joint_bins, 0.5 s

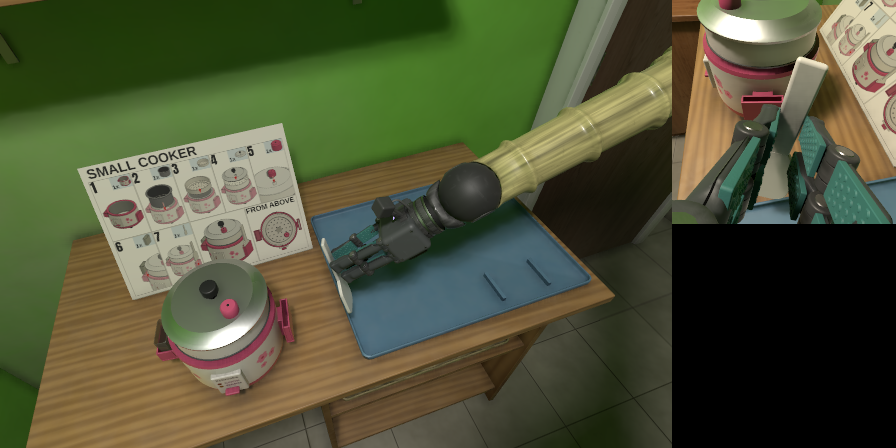R joints 126 50 53 134 71 19 48, 607 -12 1015, 36 72 -60, 81 -56 -18, 19. Torso joints 581. Base. Camera 267 184 1531, 61 -32 -73, -52 -85 -6

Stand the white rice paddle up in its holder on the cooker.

75 113 181 115 49 119 149 1 128 128 128 128
